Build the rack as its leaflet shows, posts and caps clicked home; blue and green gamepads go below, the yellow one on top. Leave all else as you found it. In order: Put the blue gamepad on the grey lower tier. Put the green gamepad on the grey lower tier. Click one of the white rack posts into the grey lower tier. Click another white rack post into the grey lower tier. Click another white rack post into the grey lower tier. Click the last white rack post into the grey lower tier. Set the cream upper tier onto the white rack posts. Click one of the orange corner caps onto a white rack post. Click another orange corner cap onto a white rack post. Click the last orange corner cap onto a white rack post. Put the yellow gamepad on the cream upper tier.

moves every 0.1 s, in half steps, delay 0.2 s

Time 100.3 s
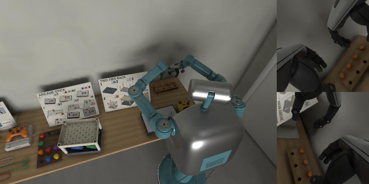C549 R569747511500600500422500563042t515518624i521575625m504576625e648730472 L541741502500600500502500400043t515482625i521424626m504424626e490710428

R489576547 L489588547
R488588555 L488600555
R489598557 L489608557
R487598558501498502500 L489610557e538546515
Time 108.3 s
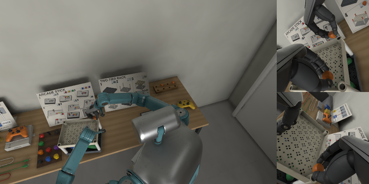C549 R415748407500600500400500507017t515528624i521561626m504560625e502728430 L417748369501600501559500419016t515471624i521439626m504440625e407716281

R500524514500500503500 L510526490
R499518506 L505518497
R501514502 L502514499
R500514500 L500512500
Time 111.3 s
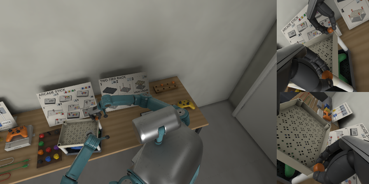C549 R415757411497600500400497506016t514529623i522560625m504560624e505734432 L420757367500600503560502420016t515471624i522439626m504440625e408722278

R500504500t500499500i500501501m500501500 L500500500t500501500i500499500m500499500
R500502500t500499500i500501500m500502500 Lt500502500i500499500m500499500
Rt500499500i500502499m500503500 L500500500t500502500i500498500m500498500
Rt500498500i500502500m500503500 Lt500502500i500498500m500497500
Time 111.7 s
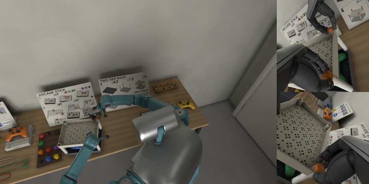C549 R415757411498600500400498506019t514527624i522561626m503561624e505734432 L420757367501600502560501420020t515473624i522437626m504439625e408722278

R500490500t501491500i500512499m500511500 L500484500t500508500i500490499m500489500
R500466500501500502500t501490501i499513500m501515501 L500458500t500509500i499488499m500487500
R510450508500500500500t501494501m501510501 L501444519t500506500i499491499
R527448520499500496500t500499500i499504500 L502452555497500502500m500496500
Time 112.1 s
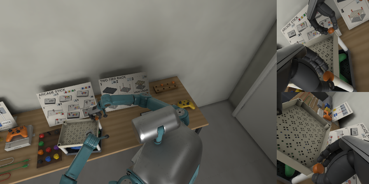C549 R415756411498600500400498506032t514521624i522569625m503569625e505734432 L420755367501600502559501420032t515478624i522430626m504431625e408721279

R547464538501500494500 L503470588
R562484554t500501500m500499500 L504488607
R574500560 L505500614500502500500i500501500e514490607
R578504562499500498500 L506504616e522490604
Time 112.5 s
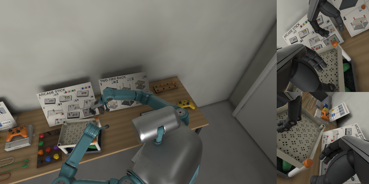C549 R422746416499600500400499506042t515518624i521576625m504576625e507729435 L420746380500600501559500420042t515482624i521424625m504425625e407716291

R578504562 L506502616e530492601
R573504559 L504504613e538494598
R562504549 L503504598
R545502537 L501502575
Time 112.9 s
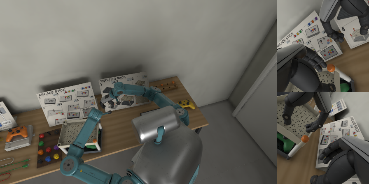C549 R439747429500600500400500506042t515518624i521576625m504575625e522733445 L421746405501600500559499419042t515482624i521425625m504425625e412714314

R528500522 L501502546
R511500509 L499502520
R503502500500502500500 L499500506
hold
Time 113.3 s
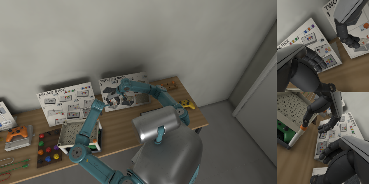C549 R448747436500600500400500506042t515518624i521576625m504575625e533734450 L422747419501600500559500419042t515482624i521425625m504425625e419713328

hold
hold
R498500501 B499496495
B498486483
